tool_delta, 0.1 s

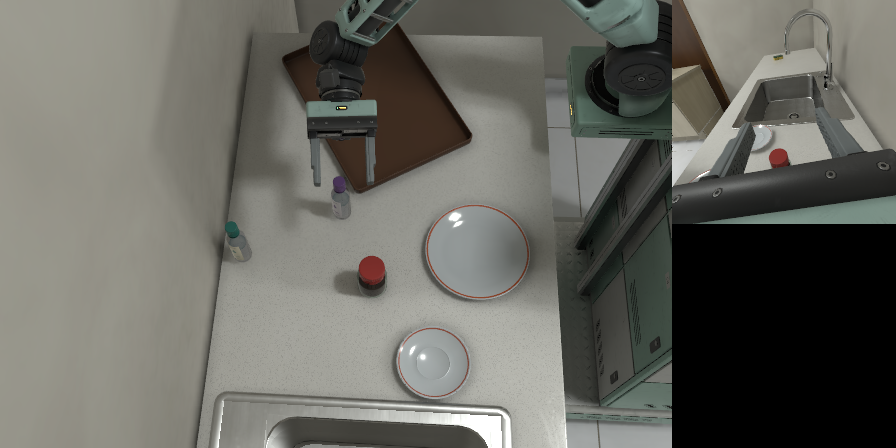R -45 1029 550, 2 19 -98, -100 -6 -4, 72. Camera 1285, -5 91 41, 100 6 0

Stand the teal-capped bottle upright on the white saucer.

R492516505483491505500
